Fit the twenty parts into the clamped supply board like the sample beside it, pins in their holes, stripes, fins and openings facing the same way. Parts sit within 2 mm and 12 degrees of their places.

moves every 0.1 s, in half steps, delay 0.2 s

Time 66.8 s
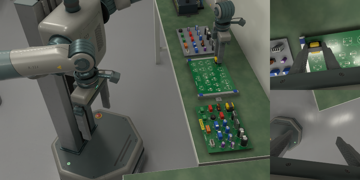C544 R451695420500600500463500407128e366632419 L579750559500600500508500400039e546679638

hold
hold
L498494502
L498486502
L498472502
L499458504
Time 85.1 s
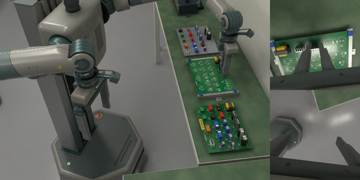C544 R451695420500600500463500407128e366632419 L581748534500600500508500400023e549678614

hold
hold
hold
L498500502500500500510
L498500502500500500506
hold
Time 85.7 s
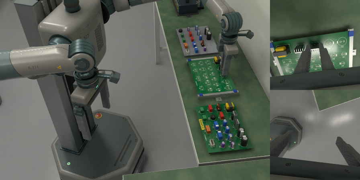C544 R451695420500600500463500407128e366632419 L581749534500600500508500400023e549677614

hold
L499496504
L499490504
L498480502
L498464502
L498454502
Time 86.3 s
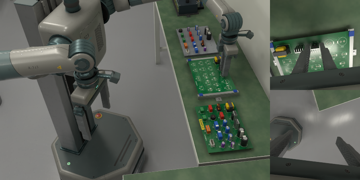C544 R451695420500600500463500407128e366632419 L581749534500600500508500400029e549677614

L499458508
L498472516500500500506
L498488545
L496494573
L494498604
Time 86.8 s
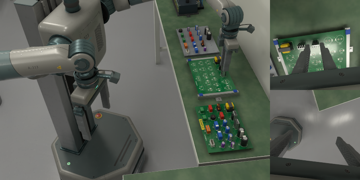C544 R451695420500600500463500407128e366632419 L580742535500600500508500400035e549674615

L492498620
L491498630
L492498632
L492498632e469502613
L490498633
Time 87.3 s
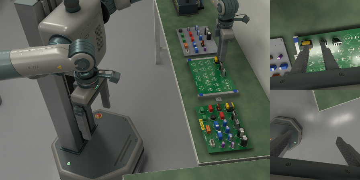C544 R452695420500600500463500407128e366632419 L580742555500600500508500400035e547674634

L490500633
L490500633
L492500632
L492498632
L491498630
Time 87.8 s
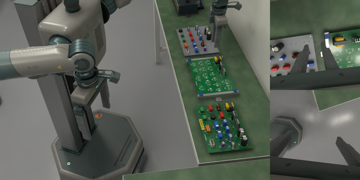C544 R451695420500600500463500407128e366632419 L578742582500600499508499400035e539676659

L491498630e441512589
L491498628e440514583
L490500622e441512574
L491504600
L493508572
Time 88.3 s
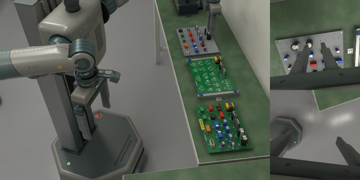C544 R452695421500600500463500407128e366632419 L577742610500600499508499400035e527679679

L495510541
L498508518
L499506506
L498502502
hold
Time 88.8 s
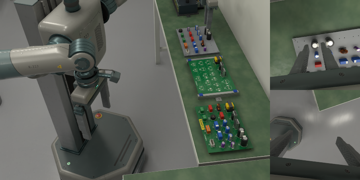C544 R452695421500600500463500407128e366632419 L576743624500600499508499400035e519682688

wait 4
L498498498
hold
L498498498
hold
hold
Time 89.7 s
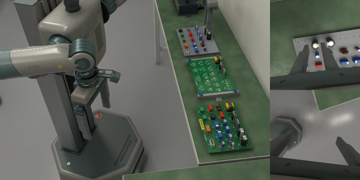C544 R452695421500600500463500407128e366632419 L576744624500600500508500400035e519682688

L498506500
L498516500
L498524500
L498526500
L498524500
L498522500
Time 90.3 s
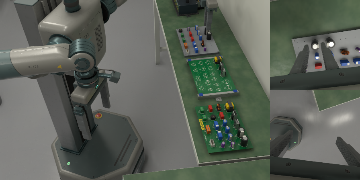C544 R452695421500600500463500407128e366632419 L576746624500600500508500400035e519683688

L498518500
L498512500
L498506500
hold
hold
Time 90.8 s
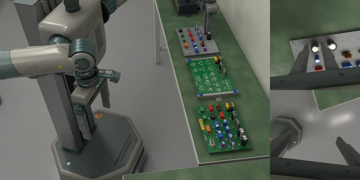C544 R452695421500600500463500407128e366632419 L576751624500600500508500400035e519684688

L498498500500500500465
hold
hold
hold
hold
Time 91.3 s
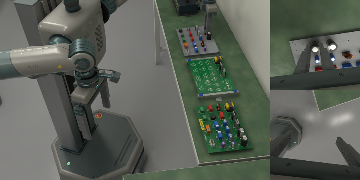C544 R452695421500600500463500407128e366632419 L576751624500600500508500400024e519684688

hold
L498490500
L498476500
L499452494
L500432484
L502424455
L502430423e541460446
L504452393
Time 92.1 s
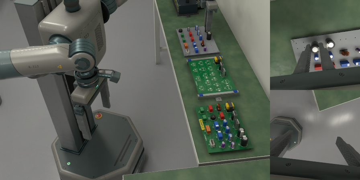C544 R452695421500600500463500407128e366632419 L576745623500600500508500400024e520683687

L505472374
L506488364
L506496362
L506498362e558480393
L506498362e554482390
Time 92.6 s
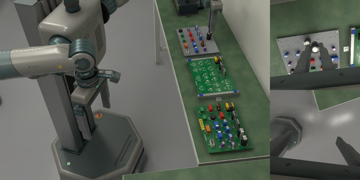C544 R452695420500600500463500407128e366632419 L577736602499600500508500400024e531676673

L506498362e549480384
L505500360
L505500360
L506498362
L506498362
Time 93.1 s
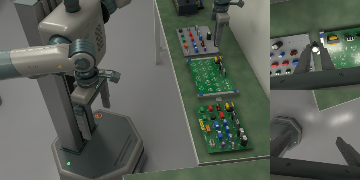C544 R452695420500600500463500407128e366632419 L579736573499600500508500400024e542672649

L506498362
L506498362
L506498364
L506506378
L505518398e498508393
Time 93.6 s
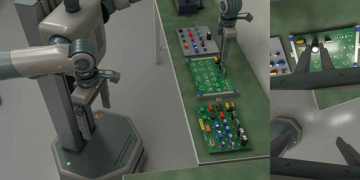C544 R452695420500600500463500407128e366632419 L580736543499600500508500400024e548671622

L503534435
L501546466
L501544490
L498532498
L498516500
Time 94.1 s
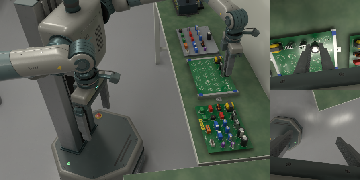C544 R451695420500600500463500407128e366632419 L581741524499600500508500400024e548673602

hold
L498500502
hold
hold
hold
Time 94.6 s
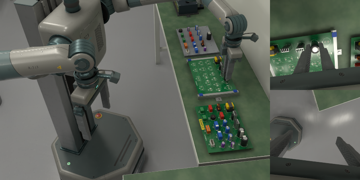C544 R451695420500600500463500407128e366632419 L581745523500600500508500400024e549676602

hold
L499498506
hold
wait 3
L498502502
L498506502
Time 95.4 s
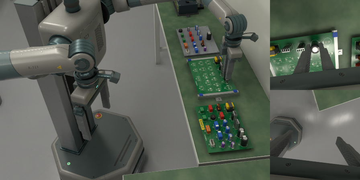C544 R451695420500600500463500407128e366632419 L581745524500600500508500400024e549676602

L498508502
L498506502
L498504502
L498504502
hold
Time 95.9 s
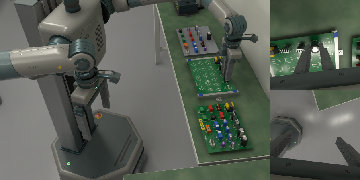C544 R452695420500600500463500407128e366632419 L581747523500600500508500400024e549676602

L499502504
L499504504
L498506502
L498506502
L498506502
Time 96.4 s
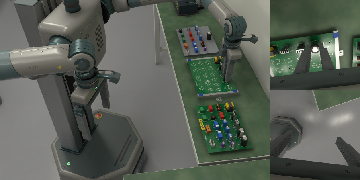C544 R451695420500600500463500407128e366632419 L581748524500600500508500400024e549677603

L498504502
hold
hold
L498500502500500500510
L498500502500500500506
hold
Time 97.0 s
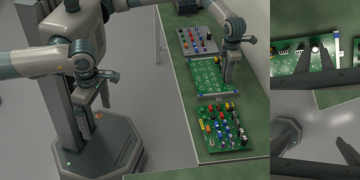C544 R451695420500600500463500407128e366632419 L581749524500600500508500400024e549678603

hold
L500496502
L500488502
L498480502
L498466502
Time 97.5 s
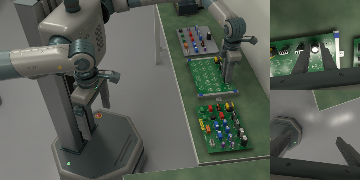C544 R451695420500600500463500407128e366632419 L581749523500600500508500400030e549678602

L499456506
L498460518
L497474539500500500505
L494488573
L494494604
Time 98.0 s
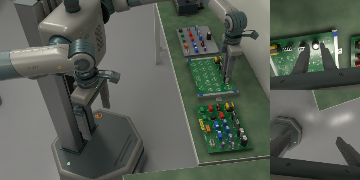C544 R451695420500600500463500407128e366632419 L581742525500600500508500400030e548675603

L493496626
L492498636e491500626
L491498640e483498629
L491498640
L489498641
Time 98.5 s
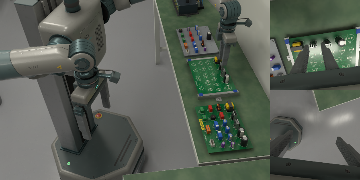C544 R452695420500600500463500407128e366632419 L580741547500600500508500400035e548674624

L489500641
L491500640
L491500640
L491498640e450510610
L491498640e446510606
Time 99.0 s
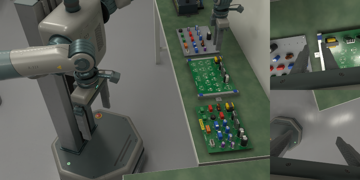C544 R452695420500600500463500407128e366632419 L579741576500600500508499400035e542675651

L490498637e443512600
L491500630e444514590
L492504606
L494508577
L496512543
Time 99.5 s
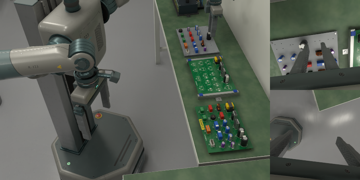C544 R452695421500600500463500407128e366632419 L577742605500600499508499400035e530678673

L497510521
L499506506
hold
L498500500
hold
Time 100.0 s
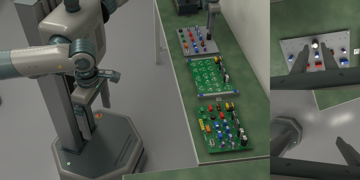C544 R452695421500600500463500407128e366632419 L577744612500600500508500400035e526680680

hold
hold
hold
L498498498
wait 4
L498508500
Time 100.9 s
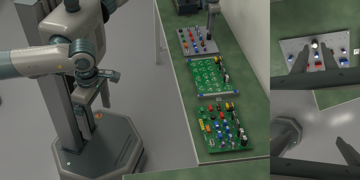C544 R452695421500600500463500407128e366632419 L577744612500600500508500400035e526680680

L498516500
L498524500
L498526502
L498526502
L498522500
L498518500
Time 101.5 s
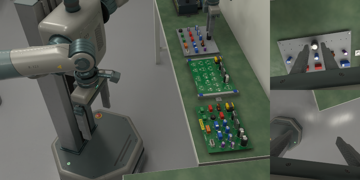C544 R452695421500600500463500407128e366632419 L576747612500600500508500400035e526681680

L498512500
hold
hold
hold
L498498500500500500465
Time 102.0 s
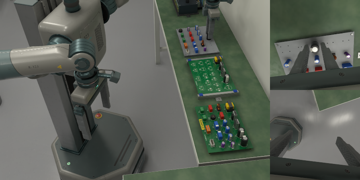C544 R452695421500600500463500407128e366632419 L577751612500600500508500400035e526683680

hold
hold
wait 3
L498490500
L499478496
L501452478
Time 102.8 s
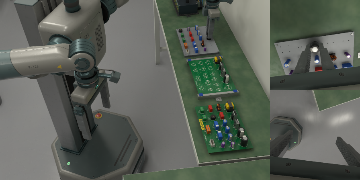C544 R452695421500600500463500407128e366632419 L576751612500600500508500400024e526683680

L502430453
L503422419e538458438
L504426393e549454417
L503450374e554462404
L505472368e553472398
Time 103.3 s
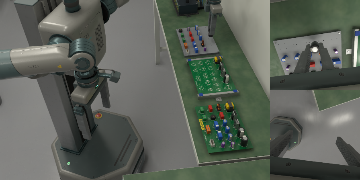C544 R452695421500600500463500407128e366632419 L577740603500600500508500400024e529679675

L505490368e550478392
L507496368
L507498368
L504498366
L504498366
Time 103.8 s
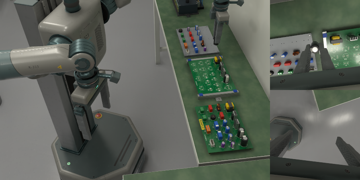C544 R452695420500600500463500407128e366632419 L579735576499600501508501400024e540672654

L504498366
L507498368
L507498368
L507498368e508496366
L507498368
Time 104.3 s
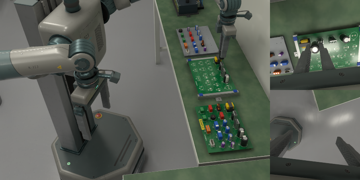C544 R452695420500600500463500407128e366632419 L580735547499600501508501400024e547671628

L505498370
L504500378
L503508401
L503518431
L503536463
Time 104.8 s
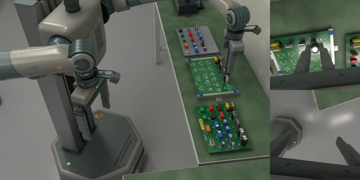C544 R451695420500600500463500407128e366632419 L582736520499600501508501400024e547671600

L502548486
L500546498
L498534502
L498516502
hold
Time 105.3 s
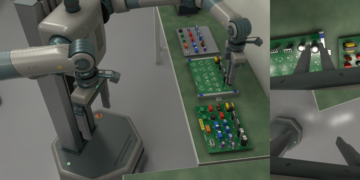C544 R452695420500600500463500407128e366632419 L582744513500600500508500400024e547675590

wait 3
L498498502
hold
L499498504
hold
hold
L499502504
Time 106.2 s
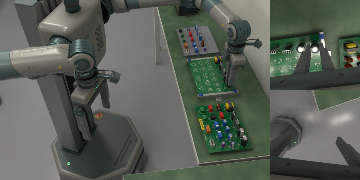C544 R451695420500600500463500407128e366632419 L582745513500600500508500400024e547677590

L499506504
L499508504
L499506504
L498504502
L498502502
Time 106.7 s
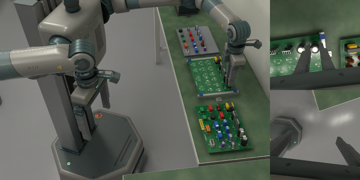C544 R451695420500600500463500407128e366632419 L582746513500600500508500400024e547677591

L498502502
hold
L498502502
L498504502
L498506502
